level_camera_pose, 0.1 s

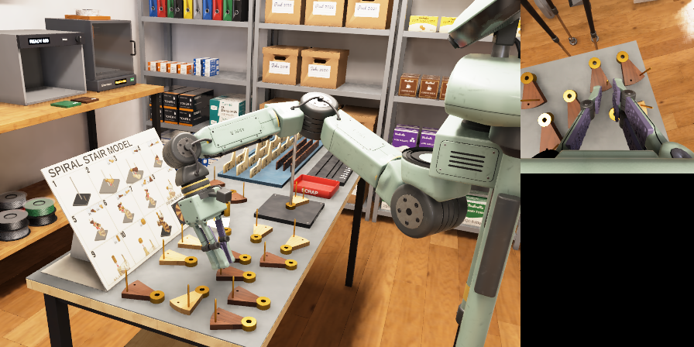R -58 503 854, 40 87 -30, -60 0 -80, 18. Base. Camera 604, 1 34 94, 100 -4 0
R485626463540587470440500420018 B500500500

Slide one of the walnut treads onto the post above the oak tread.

R486627463
